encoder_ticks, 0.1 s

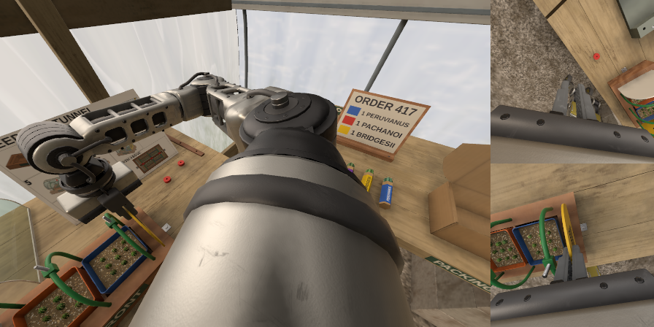R joints 71 50 -75 121 -103 96 89, 375 -179 166, 3 -1 -100, -35 -94 0, 3. L joints 131 71 -122 104 -76 94 50, 400 370 294, 0 0 -100, 34 -94 0, 14. Torso joints 472. Base. Head -75 47. Camera 61 -77 530, 18 -66 -73, -97 -26 0
2854,2617,1190,3426,879,3138,3065,3,3539,2857,662,3237,1181,3117,2622,14,472,0,0,2048,1196,2582

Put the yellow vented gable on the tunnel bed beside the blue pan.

2849,2615,1187,3424,875,3134,3065,0,3539,2857,662,3237,1181,3117,2622,14,472,0,0,2048,1196,2582
